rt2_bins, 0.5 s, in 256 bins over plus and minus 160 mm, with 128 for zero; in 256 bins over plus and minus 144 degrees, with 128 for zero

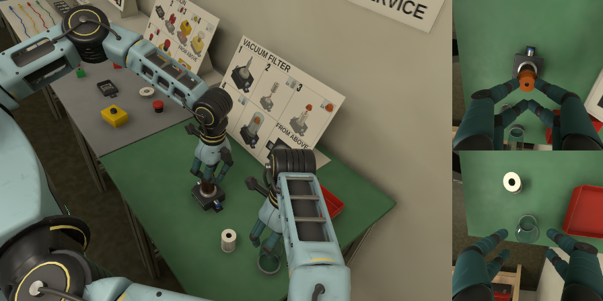R 443 -264 131, 0 0 -100, 100 8 0, 58, tips 19 -37 131, 19 37 131, -19 37 131, -19 -37 131. L 463 -32 111, 0 0 -100, 100 8 0, 18, tips 18 16 130, 19 -18 131, -19 -5 127, -19 6 127. Base. Camera 104 -465 762, 48 52 -71, 75 -66 2

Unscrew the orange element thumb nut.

0 128 128 128 128 128 128 121 128 128 128 128 128 128 128 128 128 128 128 128 137 140 128 128 128 182 247 128 128 128 127 128 128 128 127 128 128 128 128 128 128 128
